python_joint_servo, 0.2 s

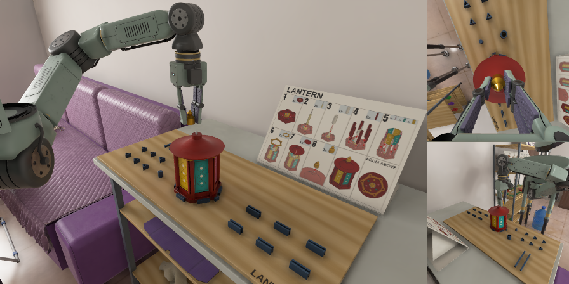R joints -45 118 68 107 57 102 -141, 615 -120 238, 0 1 -100, 94 -33 0, 25. Torso joints 579. Base. Camera 147 -607 480, 69 59 -43, 65 -76 0
arm.servo_j([-0.784, 2.052, 1.180, 1.860, 0.991, 1.772, -2.461])
arm.gripper.move(0.025)
torso.move(0.579)
base.move(0.000, 0.000, 0.000)

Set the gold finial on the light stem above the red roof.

arm.servo_j([-0.713, 2.034, 1.174, 1.860, 1.005, 1.774, -2.593])
arm.gripper.move(0.000)
